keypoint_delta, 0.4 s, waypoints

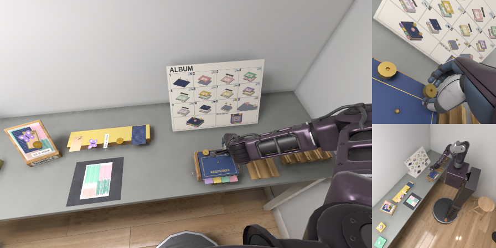R 156 644 343, 1 100 0, 8 0 100, 27, tips 12 19 104, 20 59 105, 6 59 105, -8 34 55, -18 33 49. Base. Camera 1576, 0 81 59, 100 0 0

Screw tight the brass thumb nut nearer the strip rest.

R502499499535500520463500483t499500500i500500500m500500500r500500500l500500500 B500500500
